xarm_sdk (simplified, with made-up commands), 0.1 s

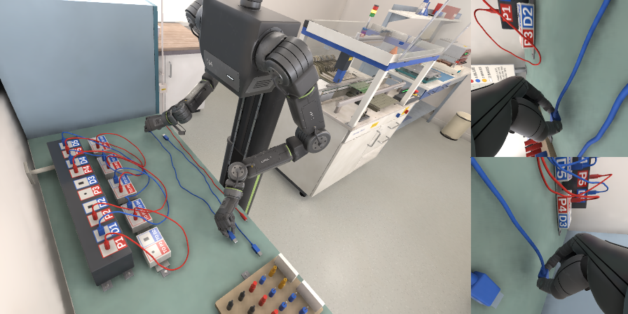R 243 -303 35, 1 -69 -72, 100 -1 2, 4, tips 13 28 104, 14 50 105, 6 38 53, -9 35 47, -18 35 42. L 238 320 24, -2 71 -71, -100 -1 2, 4, tips 13 -27 104, 14 -50 105, 6 -38 53, -9 -36 47, -18 -35 43. Base. Camera 611 612 743, -56 -53 -64, -77 61 18
right.set_servo_cartesian([243.1, -303.0, 35.2, 178.3, 43.8, 88.5])
right.set_gripper_position(40)
right.move_thumb(13.2, 27.6, 103.9)
right.move_index(14.5, 49.8, 104.8)
right.move_middle(5.6, 38.2, 52.9)
right.move_ring(-8.6, 35.4, 47.0)
right.move_little(-18.4, 35.5, 42.4)
left.set_servo_cartesian([238.1, 319.7, 24.4, 178.3, 44.9, -90.6])
left.set_gripper_position(40)
left.move_thumb(13.1, -27.5, 104.3)
left.move_index(14.2, -49.8, 105.5)
left.move_middle(5.9, -37.8, 52.8)
left.move_ring(-8.9, -36.3, 47.2)
left.move_little(-18.4, -35.3, 43.1)
base.move(0.0, 0.0, 0.0)

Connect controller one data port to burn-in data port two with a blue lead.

right.set_servo_cartesian([266.0, -270.5, 70.2, 174.6, 33.7, 85.9])
right.set_gripper_position(0)
right.move_thumb(15.5, 42.7, 98.8)
right.move_index(16.1, 35.5, 99.1)
right.move_middle(5.7, 38.2, 52.9)
right.move_ring(-8.9, 34.7, 47.8)
right.move_little(-18.1, 35.5, 42.3)
left.set_servo_cartesian([241.4, 309.0, 43.7, 173.7, 37.3, -92.1])
left.set_gripper_position(0)
left.move_thumb(15.1, -34.2, 102.2)
left.move_index(13.8, -42.8, 103.0)
left.move_middle(5.8, -37.8, 52.7)
left.move_ring(-9.0, -36.5, 46.9)
left.move_little(-17.9, -34.4, 43.8)
